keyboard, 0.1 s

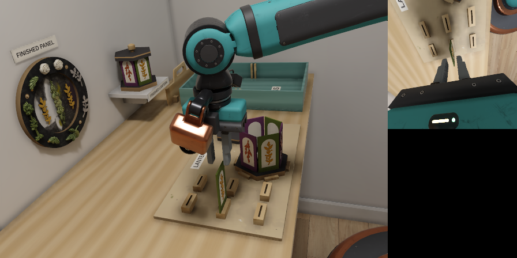R 9 362 557, 0 100 0, 94 0 -34, 22. Camera 512, -5 46 88, 99 11 0

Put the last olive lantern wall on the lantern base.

-
